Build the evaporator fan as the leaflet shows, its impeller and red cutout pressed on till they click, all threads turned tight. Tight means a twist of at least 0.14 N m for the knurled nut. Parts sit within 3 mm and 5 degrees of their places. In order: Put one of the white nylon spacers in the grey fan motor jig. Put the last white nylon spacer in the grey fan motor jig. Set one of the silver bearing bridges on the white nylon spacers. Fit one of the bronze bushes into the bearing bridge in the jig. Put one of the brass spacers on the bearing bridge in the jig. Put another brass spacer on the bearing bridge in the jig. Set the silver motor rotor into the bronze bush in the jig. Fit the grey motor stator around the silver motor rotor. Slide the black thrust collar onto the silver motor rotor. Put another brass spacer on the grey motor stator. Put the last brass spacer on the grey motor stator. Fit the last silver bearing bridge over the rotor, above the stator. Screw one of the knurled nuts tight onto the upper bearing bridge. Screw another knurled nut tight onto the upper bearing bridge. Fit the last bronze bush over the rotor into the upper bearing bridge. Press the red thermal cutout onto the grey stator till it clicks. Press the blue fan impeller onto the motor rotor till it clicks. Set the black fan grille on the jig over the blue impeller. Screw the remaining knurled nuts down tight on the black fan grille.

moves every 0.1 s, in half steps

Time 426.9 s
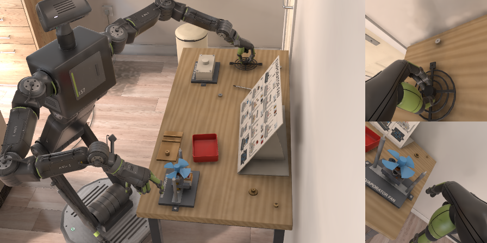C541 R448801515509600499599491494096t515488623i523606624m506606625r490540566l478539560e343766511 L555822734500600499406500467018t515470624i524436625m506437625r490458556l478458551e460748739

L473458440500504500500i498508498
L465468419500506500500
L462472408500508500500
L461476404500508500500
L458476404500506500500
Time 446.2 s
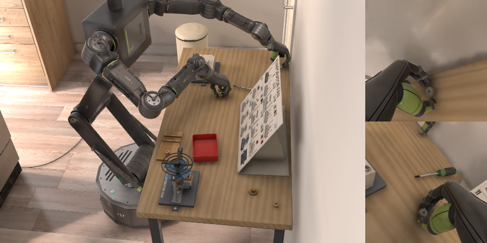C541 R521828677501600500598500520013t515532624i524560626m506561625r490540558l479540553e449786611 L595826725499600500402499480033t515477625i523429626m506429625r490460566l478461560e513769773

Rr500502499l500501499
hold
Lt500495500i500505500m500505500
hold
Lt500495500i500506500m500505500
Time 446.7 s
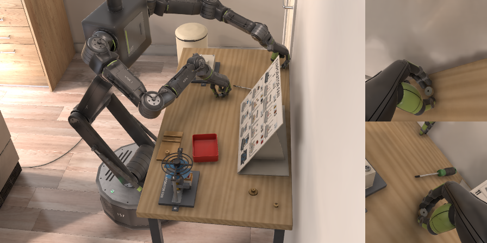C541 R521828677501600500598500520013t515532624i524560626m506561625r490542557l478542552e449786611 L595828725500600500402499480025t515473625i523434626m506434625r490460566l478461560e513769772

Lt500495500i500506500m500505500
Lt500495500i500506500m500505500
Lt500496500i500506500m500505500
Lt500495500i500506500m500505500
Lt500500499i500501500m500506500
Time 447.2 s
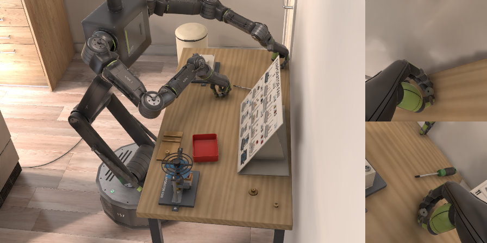C541 R521828677501600500598500520013t515532624i524560626m506561625r490542557l478542552e449786611 L595827725500600500402500480014t515469625i524441626m506440626r490460566l478461560e513769772

Lt500496499i500503499m500501499
Lt501491497i499504498m500502498r500500499l501500499
Lt501488497i499505498m500502498r500500497l501500497
Lt501491498i499504499
Lr500500497l501500497
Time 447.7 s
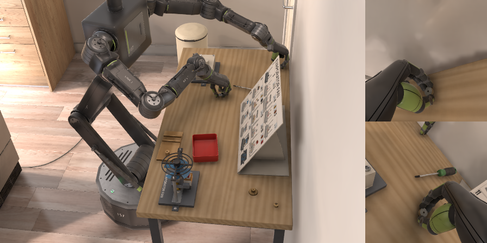C541 R521828677501600500598500520013t515532624i524560626m506561625r490542557l478542552e449786611 L595828725500600500402500480013t515468624i524441626m506440625r490460563l479461557e513769772

Lr500500497l501500497
Li499505498m500504498
Lr500500497l500500498
Lr500499497l500499498
R497494500 L497494497t501490498e504490496
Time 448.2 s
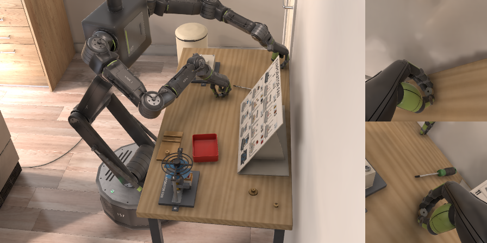C541 R521828677501600500598500520013t515532624i524560626m506561625r490542557l478542552e449786611 L595828725499600500402499480013t515468625i524441625m506440625r490460559l479460553e513769772

R496474499 L496478499r500499498l500499498e504488498
R493454496 L494456497t502490497e502486504
R483450489500490500500 L483446492500502500500r499499498l500499499e502482510
R470458486500478500500 L470442483500506500500l500499499e501478517
R457464476500470500500 L452442472500510500500e499478521
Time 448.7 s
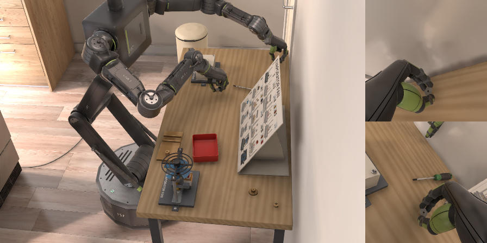C541 R516818675501600500595499530013t515532624i524560626m506561625r490542557l478542552e448781606 L591816723500600500401500483013t515468624i524441625m506440625r490459557l478459551e513764776

R448468474501466501500 L439442463500514500500t501490497i499506498m500505498r500498499l500499499
R445468471500464500500t500507498m499496498 L435440459500516500500
R445468471500462500500t500508498i500496498m499495498r500501499 L436440460500516500500
R445470471501462501500t500509498i499495498 L442446463500514500500
R448470471501462501500t501509498 L449456470501512501500
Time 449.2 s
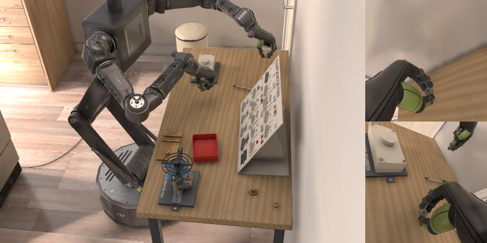C541 R502810668500600500580499561012t514533624i524559625m506560625r490543556l478542552e438775594 L575802713501600500400501497012t515468624i524441625m507440625r490457556l478458551e513760781

R448470471500464500500i499496499l500500499 L461464475500510503500
R445472471499464501500 L472474483499508501500
R444472473499462501500 L484486491
R446470473500462500500
R446470473500462500500
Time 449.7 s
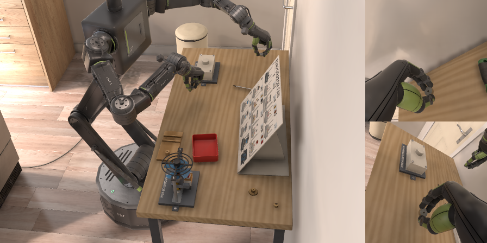C541 R488802660501600500554499584012t514533624i524560625m506560625r490543556l478542551e427769585 L570798710500600500400500501012t515468624i524441625m507440625r490457556l478458551e513758781

R446470473501464501500
R449472475501466501500
R455476478500468500500
R464482483499476501500
R475488488499484501500
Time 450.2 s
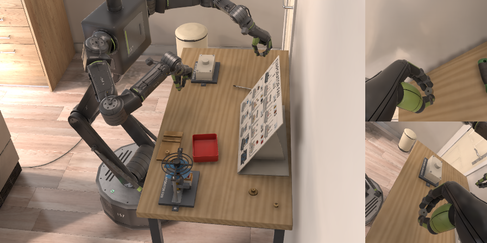C541 R477796654500600500529499596012t514533624i524560625m506560625r490543556l478542551e419766581 L570798710500600500400500501012t515468624i524441625m507440625r490457556l478458551e513758781

R487492493
hold
hold
hold
R497498500500498500500
hold
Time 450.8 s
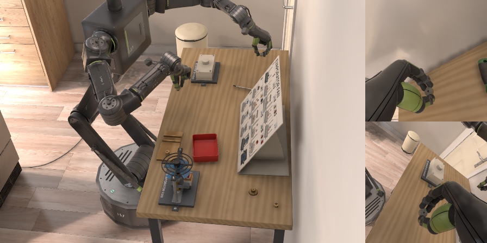C541 R476796654500600500526500596012t514533624i524560625m506560625r490543556l478542551e418765580 L570798710500600500400500501012t515468624i524441625m507440625r490457556l478458551e513758781

R499498501500500500500 B500497501
B500492502
B500485503
B500479504
B499473506
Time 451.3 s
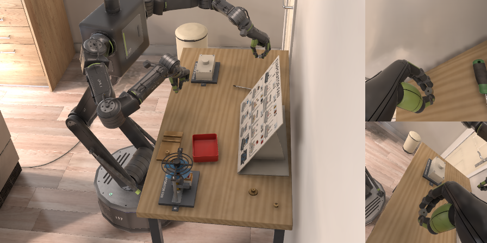C541 R474796648500600500526500597012t514533624i524560625m506560625r490543556l478542551e417765575 L568798706499600499400499500012t515468624i524441625m507440625r490457556l478458551e510758777

B499467507
R496498499 B499462508
B500457509
Ri499494498 B500452510
B500448511
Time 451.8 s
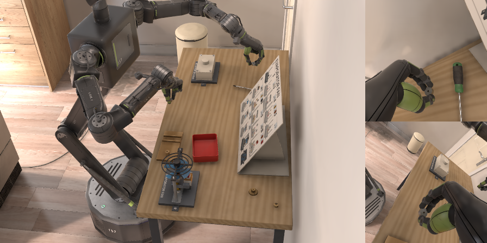C541 R466796630500600500522500597012t514533624i524560625m506560625r490543556l478542551e412766556 L558798690500600499400500497012t515468624i524441625m507440625r490457556l478458551e499758760

B499444512
B499440512
B500437513
B500436514
B500434514
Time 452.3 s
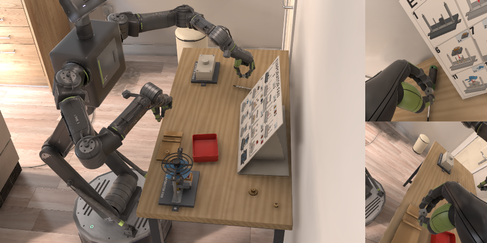C541 R456796602500600500518500598011t514533624i524559625m506560625r490543556l478542551e406766527 L545798667500600500400500492012t515468624i524441625m507440625r490457556l478458551e483758735

B499432514
B500432514
B500431515
L497496500 B500431515
B499433514
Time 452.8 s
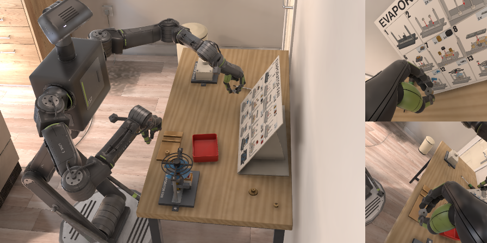C541 R448796574500600500513500599011t514533624i524559625m506560625r490543556l478542551e402766493 L534798643500600500401500487012t515468624i524441625m507440625r490457556l478458551e467758705

B499434514
B500436513
B500438513
B500441512
Rt503509497 B499445512
